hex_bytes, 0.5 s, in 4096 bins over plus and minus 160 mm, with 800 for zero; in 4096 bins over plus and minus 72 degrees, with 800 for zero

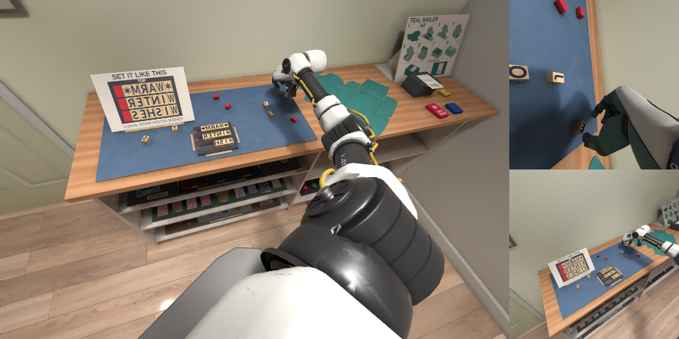R 158 508 762, 24 87 43, -87 0 50, 17, tips 15 24 124, 15 70 125, 7 44 74, -10 40 66, -22 39 60. Base. Head -47 52. Camera 567, 6 83 55, 100 -7 0

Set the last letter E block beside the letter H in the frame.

7A27E78517F57F67E6D1D800800800800800800800800800800800800800800800800800800800800
